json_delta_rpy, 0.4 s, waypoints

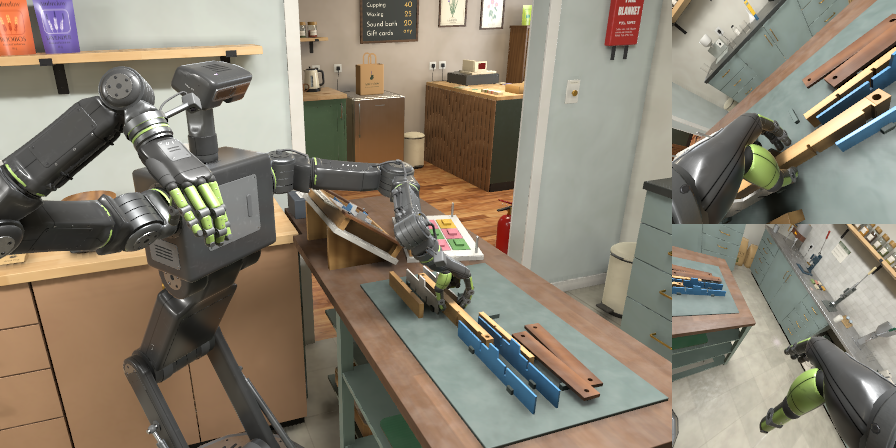R 360 -299 396, 0 1 -100, 100 0 0, 96, tips 15 -12 123, 21 106 124, 4 106 125, -13 107 122, -28 104 102. L 534 271 47, 0 0 -100, -59 -81 0, 33, tips 15 -22 125, 24 -70 125, 6 -71 125, -10 -40 66, -22 -39 59. Base. Camera 989 -770 687, -57 74 -36, 80 60 -3

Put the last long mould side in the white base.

{"right": {"position": {"x": 0.0, "y": -0.1, "z": -0.1}}, "left": {"position": {"x": 0.6, "y": -0.3, "z": -4.3}, "rotation": {"roll": 0.0, "pitch": -0.1, "yaw": 0.0}, "grip": 0.32, "thumb": {"thumb_x": 0.0, "thumb_y": -3.0, "thumb_z": 0.0}, "index": {"index_x": 0.0, "index_y": 2.0, "index_z": 0.0}, "middle": {"middle_x": 0.0, "middle_y": 2.5, "middle_z": 0.0}, "ring": {"ring_x": 0.0, "ring_y": 0.0, "ring_z": 0.2}, "little": {"little_x": 0.5, "little_y": -0.1, "little_z": -0.6}}, "base": {"forward": 0.2, "left": -0.1, "turn_left": 0.0}}
